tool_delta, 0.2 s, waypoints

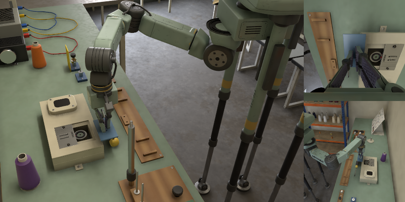R -127 724 801, 1 100 0, -93 1 -37, 5. Base. Camera 1626, 2 61 79, 100 -4 0

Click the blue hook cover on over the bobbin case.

R480544507499500500495 B500500500
